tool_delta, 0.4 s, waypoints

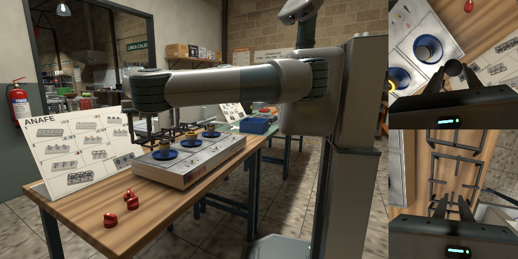R -130 264 1291, 0 100 0, -84 -1 54, 31. L -228 233 841, -1 100 0, -90 -1 -44, 58. Base. Camera 375, -1 23 97, 100 3 0

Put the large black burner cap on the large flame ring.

R500500500 L474332463501500500490 B500500500
